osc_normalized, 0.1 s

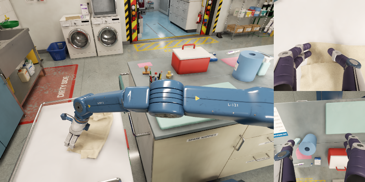R 546 -225 422, 0 0 -100, 0 100 0, 126, tips 0 -75 146, 12 74 147, -12 74 147. L 369 882 73, 8 42 -90, 91 -41 -11, 42, tips 0 30 145, 12 -29 147, -12 -29 147. Camera -136 678 676, 79 -15 -59, -21 -98 -3

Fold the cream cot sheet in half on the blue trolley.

[0.000, 0.000, 0.000, 0.000, 0.000, 0.000, -1.00, 0.000, 0.000, 0.000, 0.000, 0.000, 0.000, 0.000, 0.000, 0.000, -0.003, 0.003, -0.029, -0.001, -0.003, -0.006, 0.33, 0.000, 0.000, 0.000, 0.000, 0.000, 0.000, 0.000, 0.000, 0.000]
